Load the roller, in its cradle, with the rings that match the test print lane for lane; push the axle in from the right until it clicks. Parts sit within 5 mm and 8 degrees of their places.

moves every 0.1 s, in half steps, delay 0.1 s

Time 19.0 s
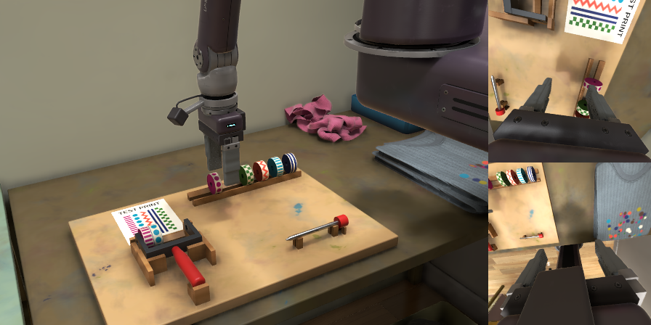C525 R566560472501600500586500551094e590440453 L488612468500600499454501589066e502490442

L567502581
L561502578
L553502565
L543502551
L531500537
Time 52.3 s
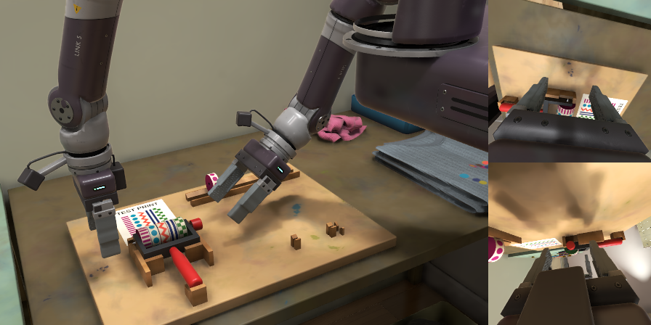C525 R489618445432564465546500411080e557520454 L439615420500600500454500589080e471497407

R528468512 L485462490
R515482506500500500500 L493478495
L498490498
hold
R504498499
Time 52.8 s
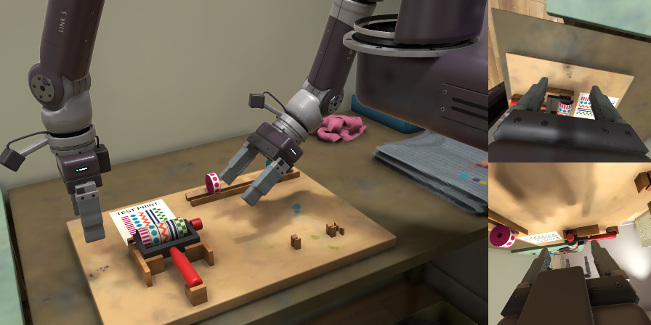C525 R493612448432564464546500411079e559511457 L436608418500600500454500589080e471491405

hold
hold
R498504498500500500460 L510506503500500500460
R493514495500500500460 L519518507500500500460
R485528490500500500460 L528534512500500500460
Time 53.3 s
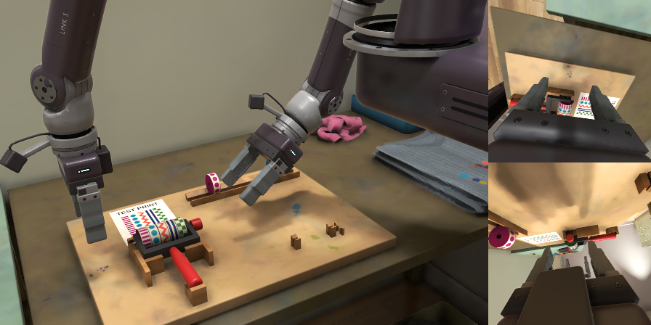C525 R493613448432564464547500412053e559512457 L437609419500600500454500589063e471491405

R478538487500500500460 L536546515500500500486
R474540484 L534550515
R472536484 L527548512
R472526484 L519540507
R476514484 L513530506
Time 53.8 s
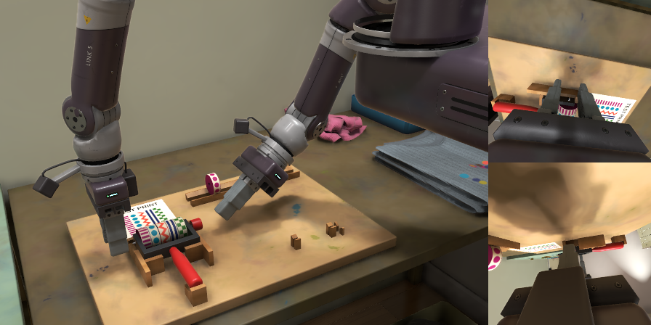C525 R486623444433564464547500412000e557524453 L444622422500600500454500589034e472500409

R482506487 L510520503
R491502493 L506512501
R496498497 L504504501
hold
hold
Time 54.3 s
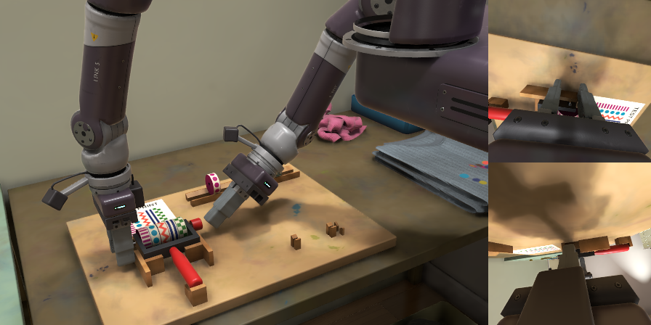C525 R482625442432564464547500411000e556529451 L445627423500600500454500589034e473505410

hold
R495500495
R487502490
R482500487
R479498489
R475492488
